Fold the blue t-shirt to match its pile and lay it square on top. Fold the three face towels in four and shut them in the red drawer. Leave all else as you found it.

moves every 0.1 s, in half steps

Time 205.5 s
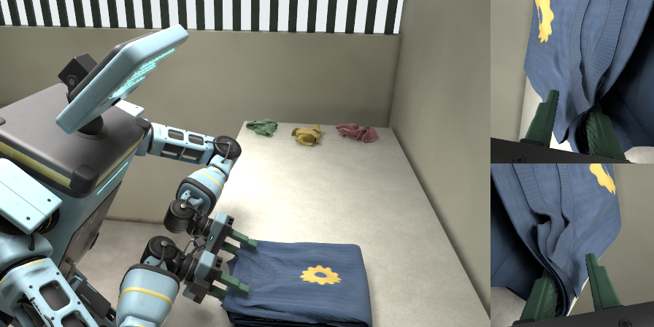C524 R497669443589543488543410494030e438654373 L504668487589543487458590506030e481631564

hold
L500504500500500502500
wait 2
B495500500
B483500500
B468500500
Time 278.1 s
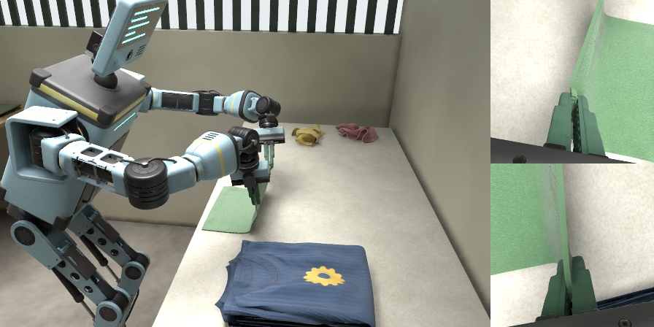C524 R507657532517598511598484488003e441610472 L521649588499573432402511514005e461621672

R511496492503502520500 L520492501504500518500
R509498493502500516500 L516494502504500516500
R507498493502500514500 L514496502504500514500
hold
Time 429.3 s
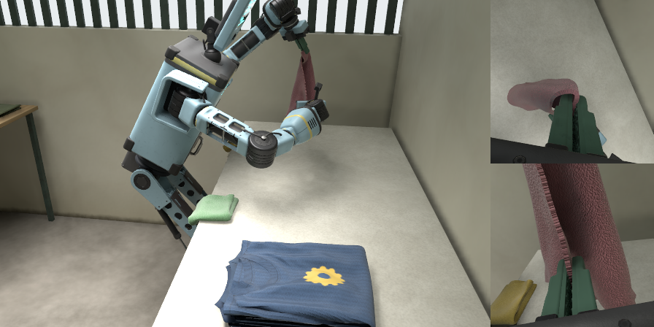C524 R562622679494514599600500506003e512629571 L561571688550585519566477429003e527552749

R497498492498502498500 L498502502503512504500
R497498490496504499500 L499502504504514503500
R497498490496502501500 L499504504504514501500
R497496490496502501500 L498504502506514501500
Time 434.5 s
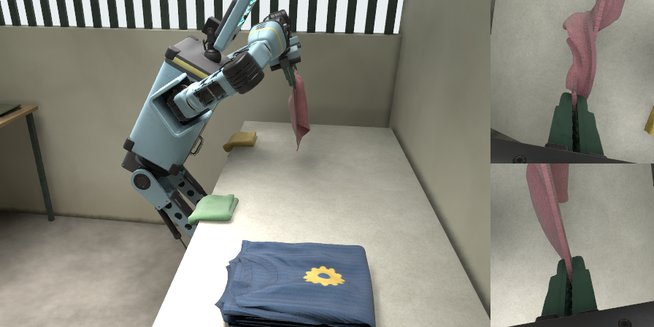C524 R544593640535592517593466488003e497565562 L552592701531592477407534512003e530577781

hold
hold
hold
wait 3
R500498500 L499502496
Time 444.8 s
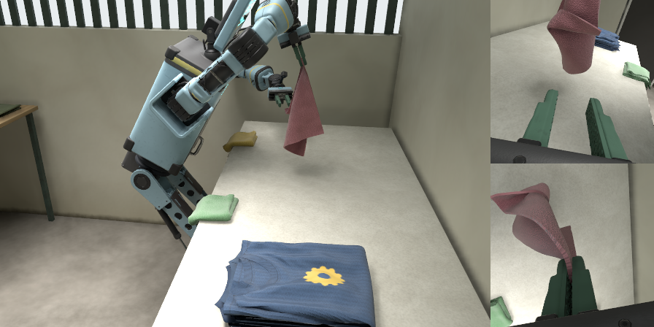C524 R553576640536592488592463488003e501550581 L545631709513521403401500487032e487614819

hold
hold
hold
hold
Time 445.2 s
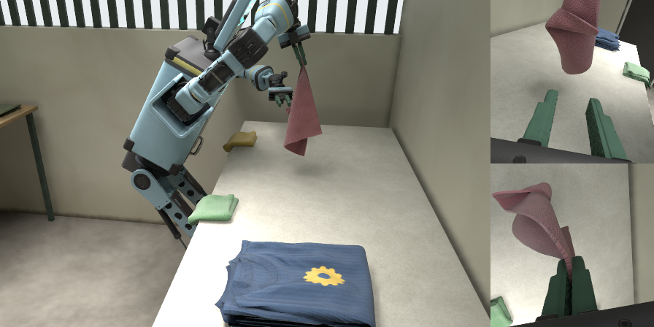C524 R553576640536592488592463488003e501550581 L545631709513521403401500487032e487614819

hold
hold
hold
hold
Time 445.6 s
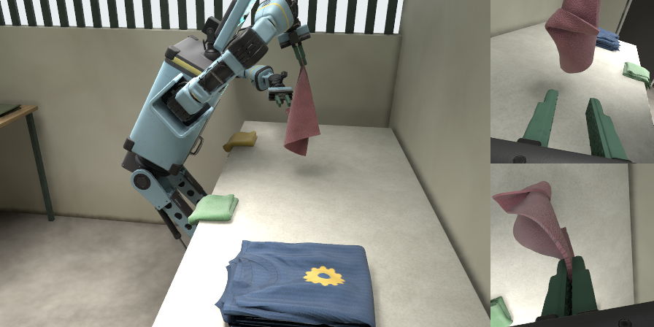C524 R553576640536592488592463488003e501550581 L545631709513521403401500487032e487614819

hold
hold
hold
hold
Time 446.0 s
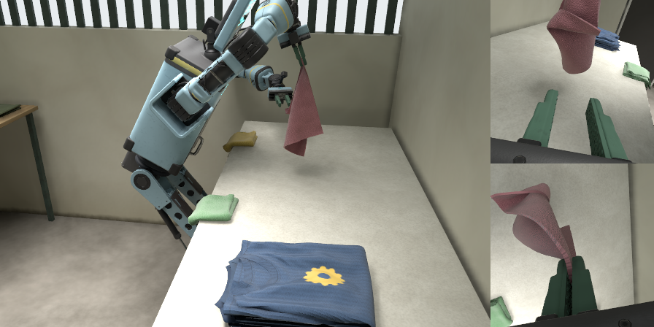C524 R553576640536592488592463488003e501550581 L545631709513521403401500487032e487614819

hold
hold
hold
hold
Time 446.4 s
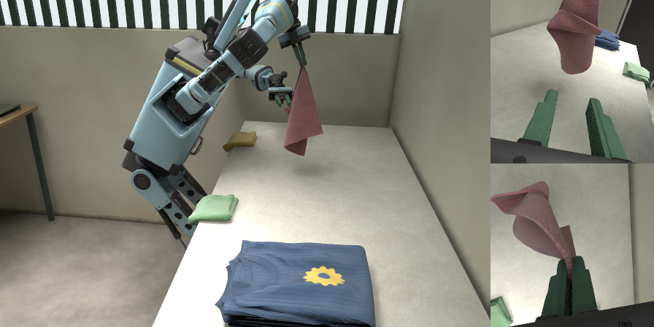C524 R553576640536592488592463488003e501550581 L545631709513521403401500487032e487614819

hold
hold
hold
hold
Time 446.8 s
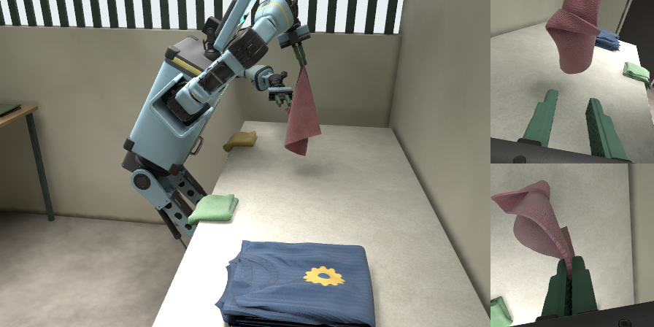C524 R553576640536592488592463488003e501550581 L545631709513521403401500487032e487614819

hold
hold
hold
hold
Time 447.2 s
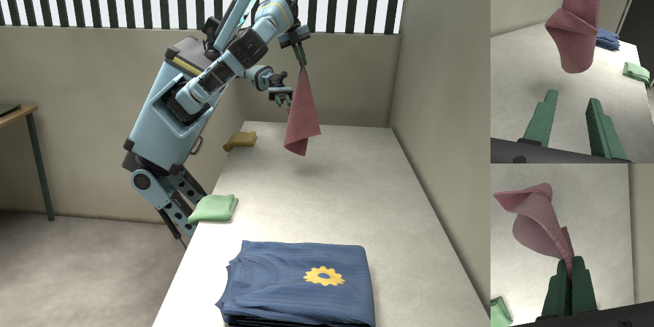C524 R553576640536592488592463488003e501550581 L545631709513521403401500487032e487614819

hold
hold
hold
hold
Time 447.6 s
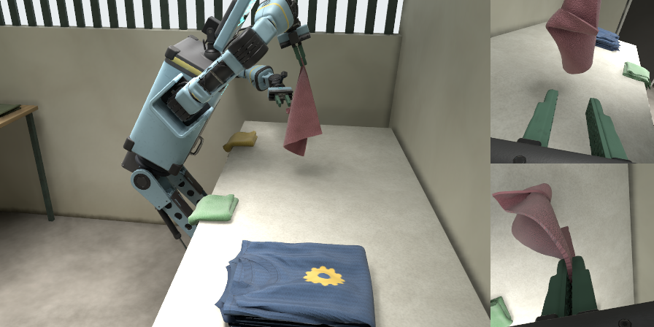C524 R553576640536592488592463488003e501550581 L545631709513521403401500487032e487614819

hold
hold
hold
hold
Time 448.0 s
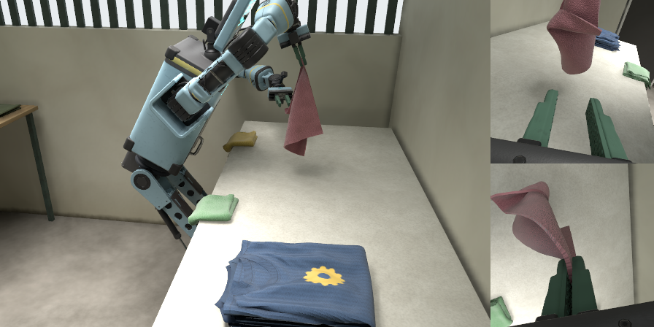C524 R553576640536592488592463488003e501550581 L545631709513521403401500487032e487614819

hold
hold
hold
hold
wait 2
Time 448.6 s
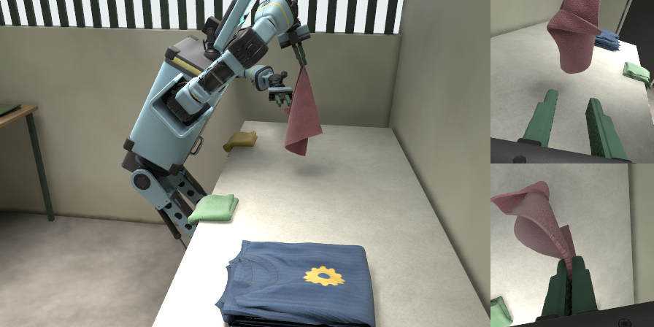C524 R553576640536592488592463488003e501550581 L545631709513521403401500487032e487614819

hold
hold
hold
hold
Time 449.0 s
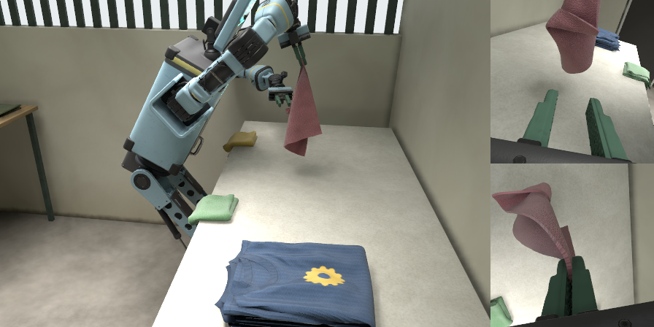C524 R553576640536592488592463488003e501550581 L545631709513521403401500487032e487614819

hold
hold
hold
hold
R502500500500502500500 L500498486500500500492
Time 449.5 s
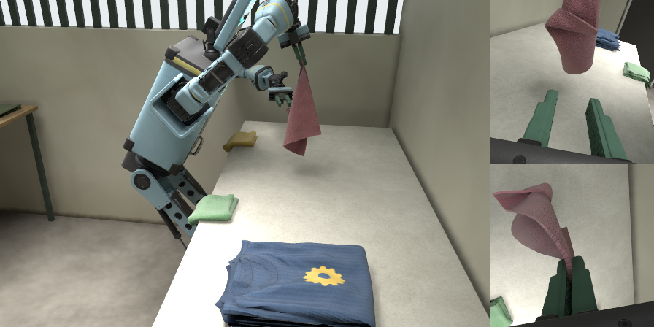C524 R553576640536592488592463488003e501550581 L545631709513521403401500487032e487614819

R502500498500504500500 L501496474
R502500498500504500500 L500496468
R502498498500504500500 L500494468
R502498498500504500500 L500494470
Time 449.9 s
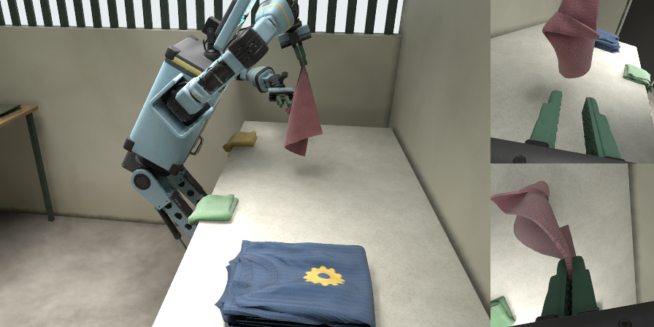C524 R553575640535593487592463485003e501550582 L545630703513521403401500487024e491618817

R502500498500504498500 L500496472e525506489
R501500496500506498500 L503494477
R501498496500506500500 L504494483499500496500
R502498498502506500500 L505496491503500490500
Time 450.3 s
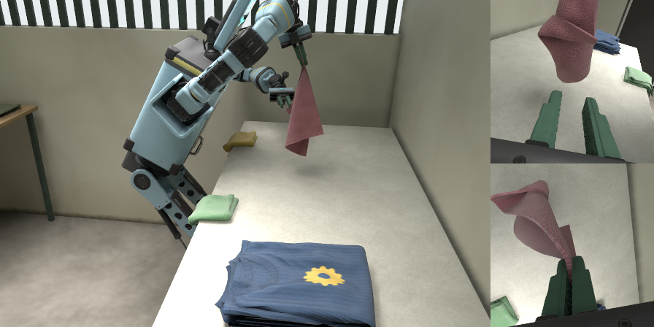C524 R554575639535593486591463482003e501550582 L546629698513521403401501487024e496619815

R502500498502508500500 L506494497504502483500
R504500497500508500500 L508494497505502479500
R504500497500508500500 L510496497505502477500
R503500496500510500500 L510494497505502475500
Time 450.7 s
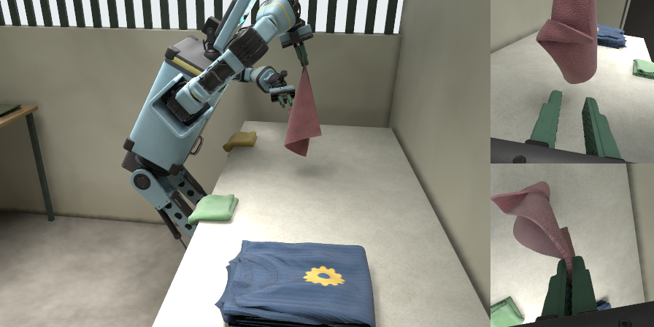C524 R554575639534593484590463477003e501550583 L547628697515522404402516489024e497619814

R501500496500512500500 L510492499505502475500
R502500498500512502500 L510492499505502473500
R502500498500510502500 L512494498506502471500
R503500496502510500500 L512492498506502471500
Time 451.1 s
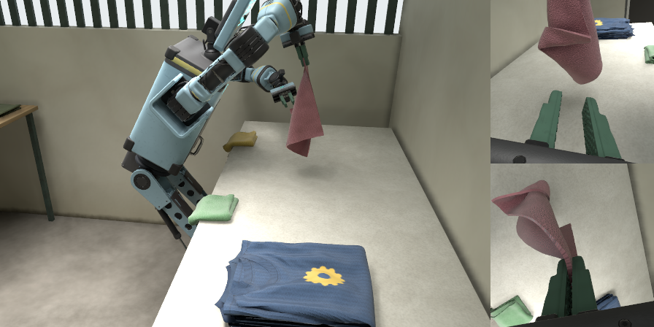C524 R555575638532593482588464469003e501550584 L550627697518523404407536491024e498620813

R503500496502512500500 L512490498506502469500
R503500496500514502500 L512492496508502467500
R503500496500514502500 L514492498508502467500e508494497
R503500496500512500500 L514492498508502467500
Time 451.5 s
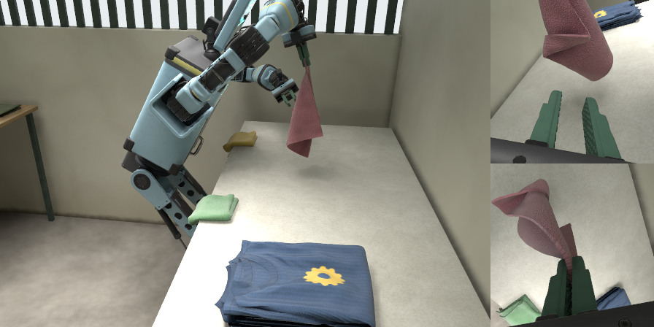C524 R556576637529593479585465461003e502549585 L552625696522523405418557495024e500619813

R503500496502514500500 L514492498507502465500
R503500496502514500500 L512492496507502465500
R503502496500514502500 L512492498507502465500
R505502495500514502500 L512490496507504463500
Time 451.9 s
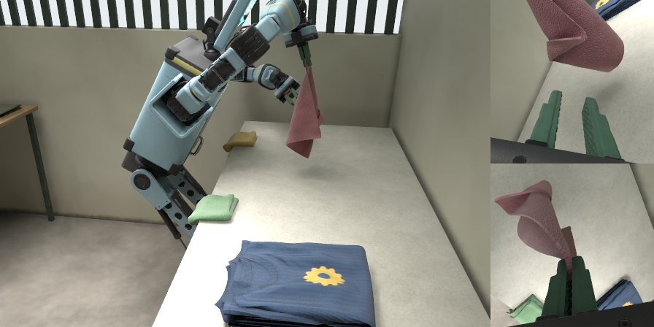C524 R556576636527594478581465453003e502549587 L555623696526523406434575500024e501620812

R505500495500514502500 L512492496507504463500
R503500496502514500500e497494506 L510492497509502464500
R503500496502516500500 L507494495512502466500
R503498494502516500500 L507494491512502466500
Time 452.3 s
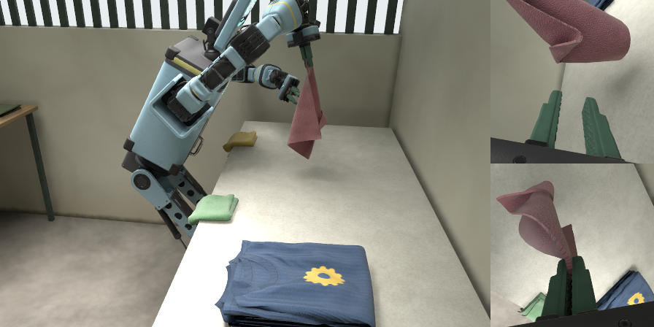C524 R557576635523594475575466443003e502549588 L557621695530522407460591508024e502620811

R505500493500516500500 L507494489512502466500e513494492
R505502495500516502500 L506494487512502468500
R503502496502516502500 L506494485514502468500
R503500496502514500500 L506494483514502470500
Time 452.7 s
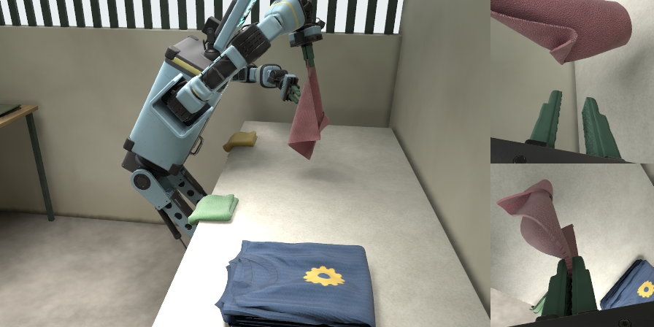C524 R558576634519594473568468435003e503549590 L559620692534523409484597518024e505620809

R503500494502514500500 L504494481512502470500
R503500496500514500500 L504494481510502470500
R503500496500514500500 L503496479510502472500
R503500496500512500500 L503496479511502474500
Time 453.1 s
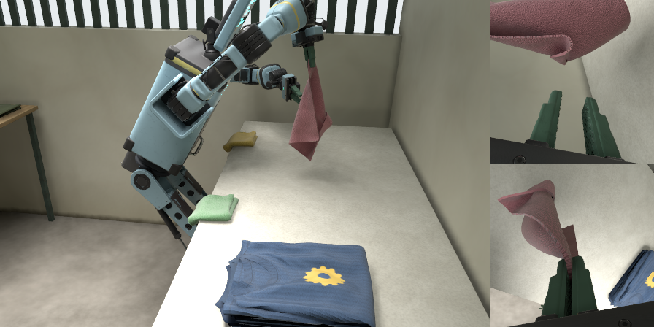C524 R559576633517595472561468428003e504549591 L560619688538523410505596527024e510622806

R503500496502512502500 L501496480511502476500
R503500496502512502500 L501496480509502477500
R503500496500510500500 L502496482507502477500
R503500496500510500500 L500496482507502479500
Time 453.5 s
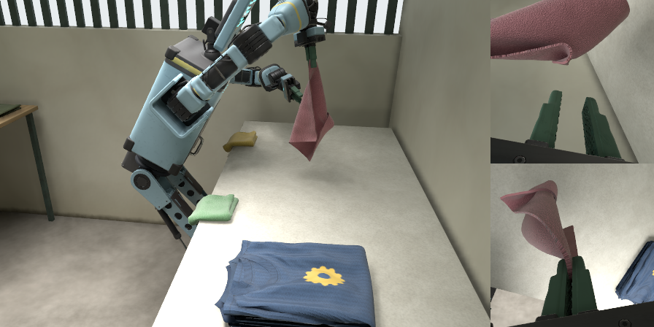C524 R560576632514595472556469423003e504549592 L560618684540523411521592533024e513624802

R504500497502510500500 L500496482508500481500
R504500497502508500500 L502496482508500483500
R501500496500508500500 L502498484508502483500
R501500496500508500500 L500498484506502483500
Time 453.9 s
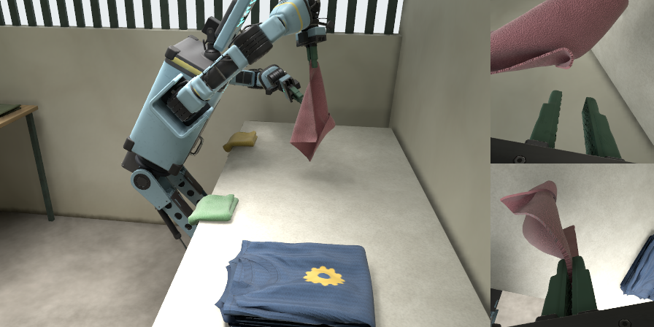C524 R561576631512595471551469420003e505549593 L560618680542522412534586538024e517625799

R502500498500508500500 L500496486506500485500
R502500498500508500500 L498496486506500485500
R502500498500508500500 L498498486506502485500
R504500497502506500500 L500498486504502487500
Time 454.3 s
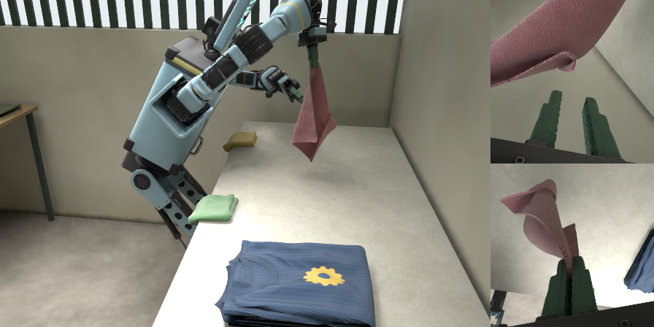C524 R561576630510595471546469417003e505549593 L560617676544521413545579542024e519627796

R504500499502506500500 L500498488504500487500
hold
R500500500 L500500498502500498500
hold
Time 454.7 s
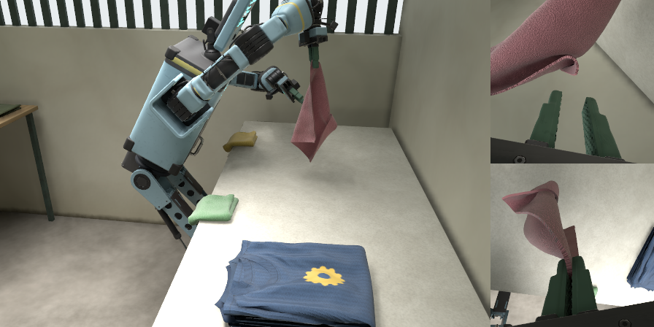C524 R561576630509595471544470415003e506550594 L560617675546521413549575544024e521627794

hold
hold
hold
hold
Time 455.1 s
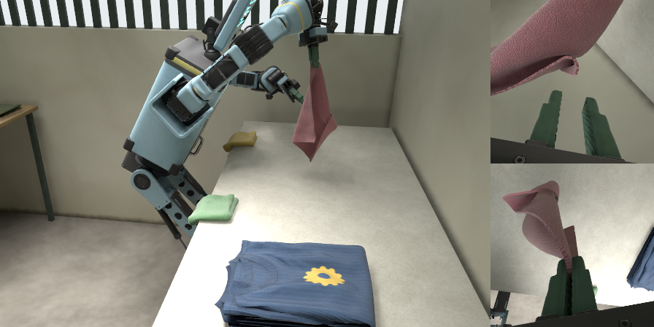C524 R561576630509595471544470415003e505550593 L560617675545521413549575544024e521627794

hold
hold
hold
hold
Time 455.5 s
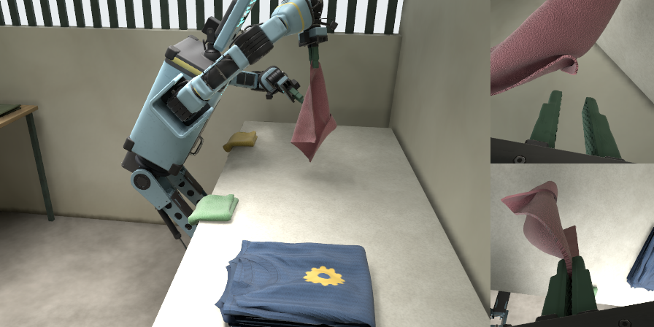C524 R561576630509595471544470415003e505550593 L560617675545521413549575544024e521627794

hold
hold
hold
hold
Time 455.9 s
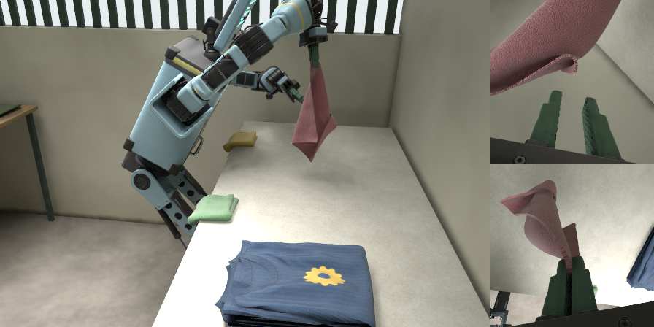C524 R561576630509595471544470415003e505550593 L560617675545521413549575544024e521627794

hold
hold
hold
hold
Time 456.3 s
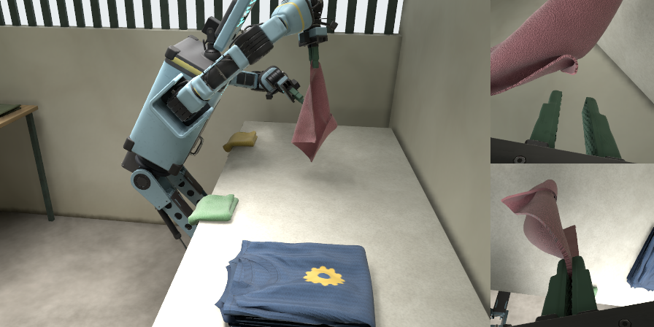C524 R561576630509595471544470415003e505550593 L560617675545521413549575544024e521627794

hold
hold
hold
hold
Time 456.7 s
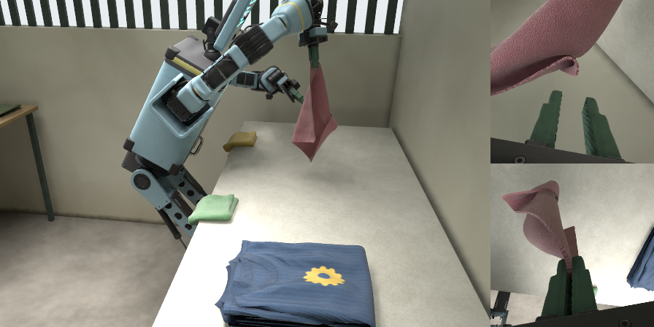C524 R561576630509595471544470415003e505550593 L560617675545521413549575544024e521627794

hold
hold
hold
hold
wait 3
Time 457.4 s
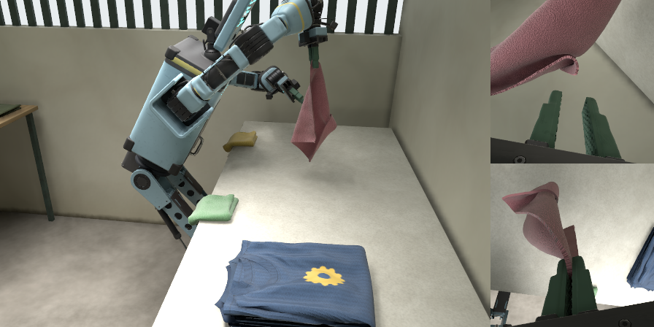C524 R561576630509595471544470415003e505550593 L560617675545521413549575544024e521627794

hold
hold
hold
hold
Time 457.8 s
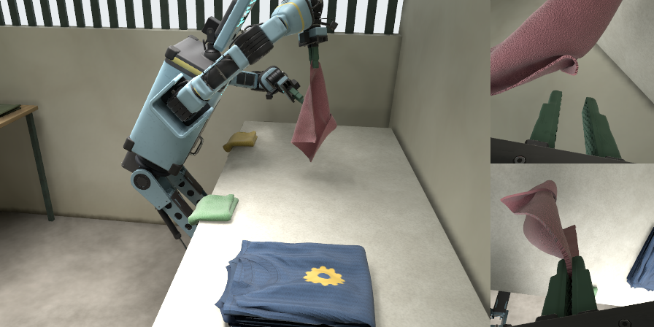C524 R561576630509595471544470415003e505550593 L560617675545521413549575544024e521627794

hold
hold
L499510494494500497496
L498522488487500494500
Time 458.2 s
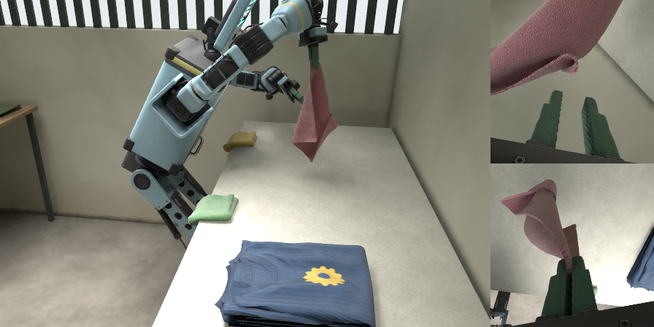C524 R561576630509595471544470415003e505550593 L560618674546519413550575543020e520629794

L502530484481500490500
L504530481478500489500
L507530475474498487500
L510524470470498484500
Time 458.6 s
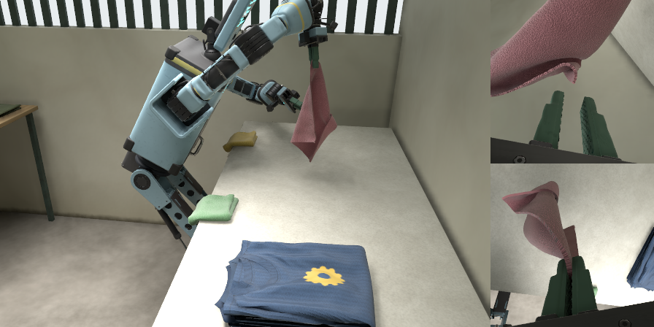C524 R561576630509595471544470415003e505550593 L561624670547501412556577531020e515645789

L512516466472498486500
L512506466478498489500
L514500466487498494500
L516498468
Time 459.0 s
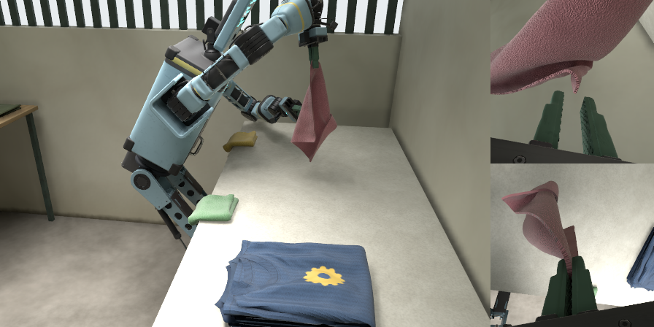C524 R561576630509595471544470415003e505550593 L563627664547484413562576520020e511660777

L516492472
L513492478
L506496487
hold
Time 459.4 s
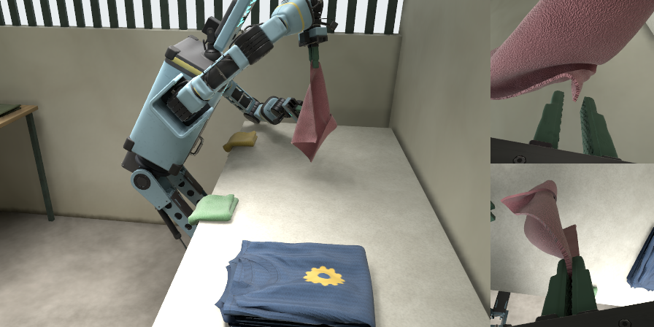C524 R561576630509595471544470415003e505550593 L567625658547483413562576519020e514661772

hold
hold
L505500495
L509498489
L512496482
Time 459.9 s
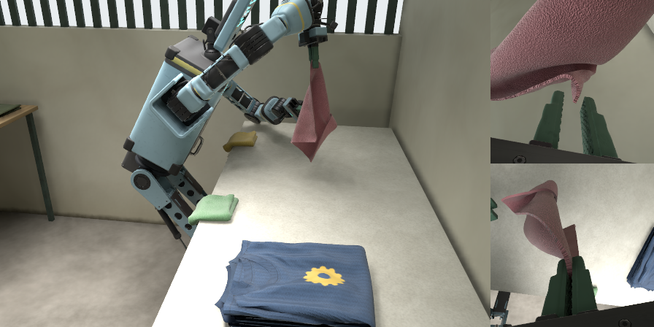C524 R561576630509595471544470415003e505550593 L567625657547483414562576519020e515660771

L513496478
L515494474
L514494472
L515496474
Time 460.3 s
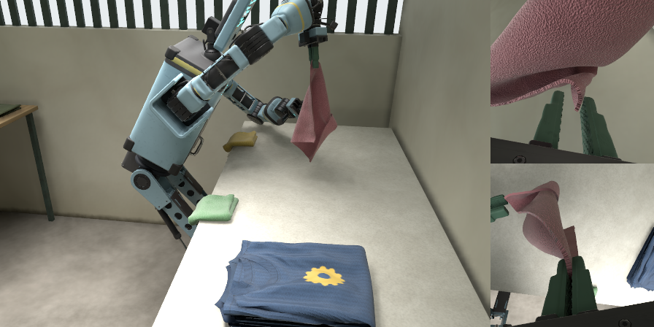C524 R561576630509595471544470415003e505550593 L570624652547483414562576519020e519660766

L513496476
L510496481
L508496485
hold
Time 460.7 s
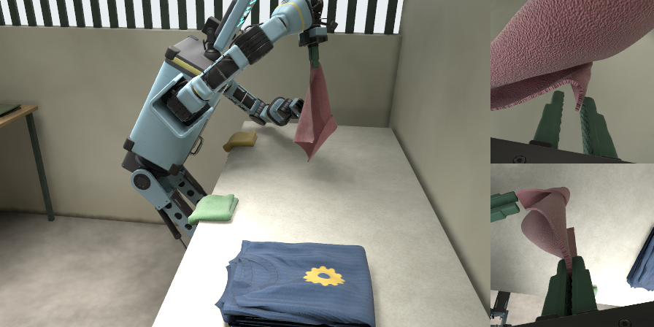C524 R561576630509595471544470415003e505550593 L573623647547483414562576519020e521659761

hold
hold
L500500500
hold
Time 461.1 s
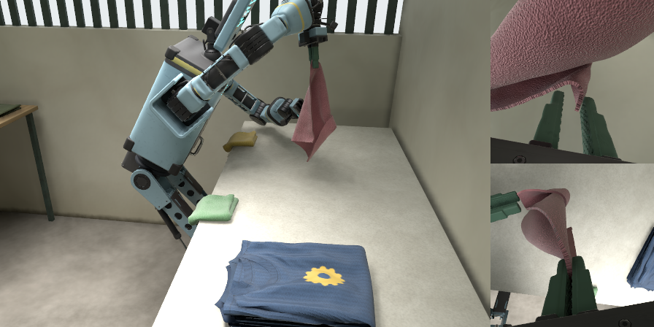C524 R561576630509595471544470415003e505550593 L573623647547483414562576519020e521659761

L500500500500502500480
hold
L500500500500500500500
hold
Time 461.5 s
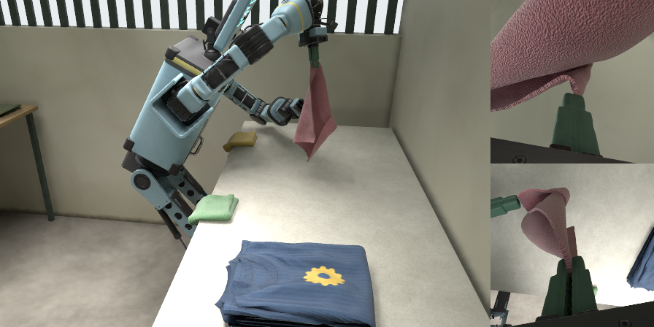C524 R561576630509595471544470415003e505550593 L573623647547483413562576519000e521658761

hold
hold
hold
hold
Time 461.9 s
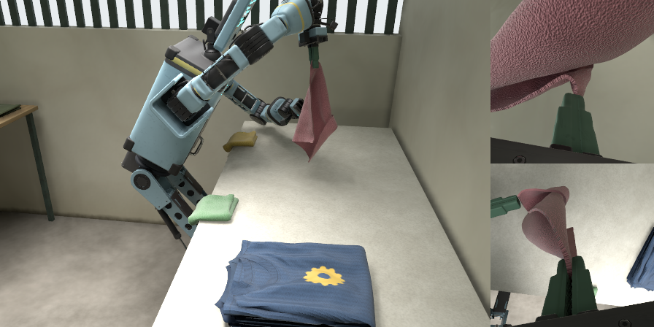C524 R561576630509595471544470415003e505550593 L573623647547483413562576519000e521659761

hold
hold
hold
hold
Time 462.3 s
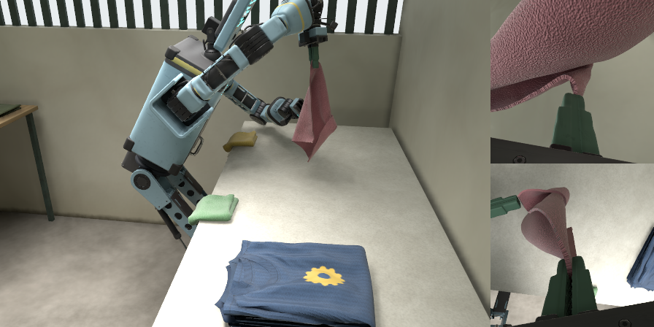C524 R561576630509595471544470415003e505550593 L573623647547483413562576519000e521659761

hold
hold
hold
hold
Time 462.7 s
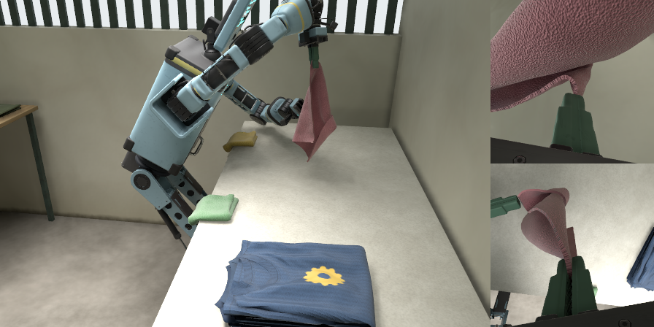C524 R561576630509595471544470415003e505550593 L573623647547483413562576519000e521659761

hold
hold
hold
L498500502
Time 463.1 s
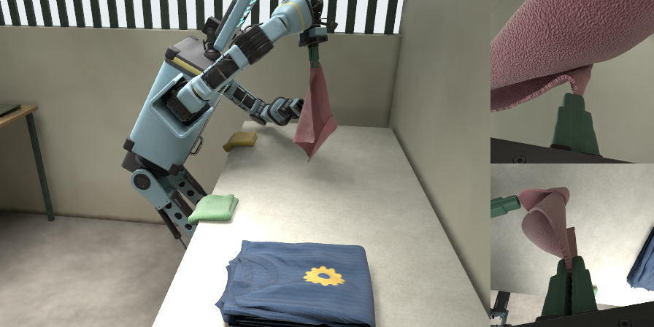C524 R561576630509595471544470415003e505550593 L573623647547483413562576519000e521659761

L495502505
L493502507
L493500507
L493500509
